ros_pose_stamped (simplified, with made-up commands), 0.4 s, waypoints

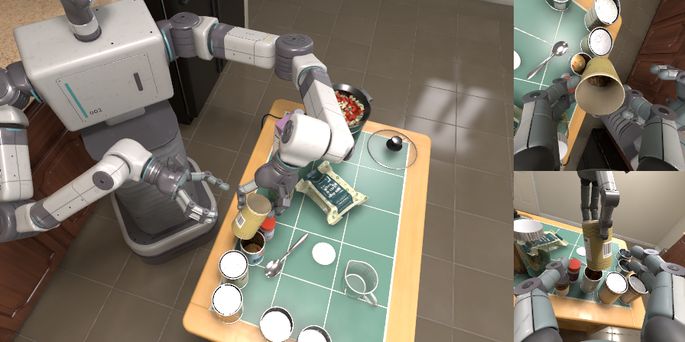R 586 121 248, 70 66 -28, 71 -63 31, 88, tips 0 -53 145, 12 52 147, -12 52 147. L 646 197 252, -1 -41 -91, -40 -83 38, 53, tips 0 37 145, 12 -34 146, -12 -33 147. Camera 978 16 999, -47 26 -84, 46 89 1
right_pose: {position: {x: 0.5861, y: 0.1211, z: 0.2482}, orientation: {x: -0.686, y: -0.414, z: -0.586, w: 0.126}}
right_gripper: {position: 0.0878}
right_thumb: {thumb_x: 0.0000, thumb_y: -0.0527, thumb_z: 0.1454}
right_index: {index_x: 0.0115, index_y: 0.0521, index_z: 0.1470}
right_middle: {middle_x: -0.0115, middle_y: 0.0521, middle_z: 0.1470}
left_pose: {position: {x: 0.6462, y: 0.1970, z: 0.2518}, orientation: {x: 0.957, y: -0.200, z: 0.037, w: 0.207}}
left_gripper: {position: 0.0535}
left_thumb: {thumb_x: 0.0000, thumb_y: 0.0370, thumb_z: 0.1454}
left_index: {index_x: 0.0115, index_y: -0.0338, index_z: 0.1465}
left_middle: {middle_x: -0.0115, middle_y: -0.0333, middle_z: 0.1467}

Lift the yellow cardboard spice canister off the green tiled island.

right_pose: {position: {x: 0.6464, y: 0.1755, z: 0.2140}, orientation: {x: -0.686, y: -0.419, z: -0.582, w: 0.120}}
right_gripper: {position: 0.0881}
right_thumb: {thumb_x: 0.0000, thumb_y: -0.0531, thumb_z: 0.1455}
right_index: {index_x: 0.0115, index_y: 0.0525, index_z: 0.1469}
right_middle: {middle_x: -0.0115, middle_y: 0.0525, middle_z: 0.1469}
left_pose: {position: {x: 0.6462, y: 0.1971, z: 0.2521}, orientation: {x: 0.957, y: -0.200, z: 0.037, w: 0.207}}
left_gripper: {position: 0.0386}
left_thumb: {thumb_x: 0.0000, thumb_y: 0.0163, thumb_z: 0.1412}
left_index: {index_x: 0.0115, index_y: -0.0173, index_z: 0.1433}
left_middle: {middle_x: -0.0115, middle_y: -0.0168, middle_z: 0.1435}
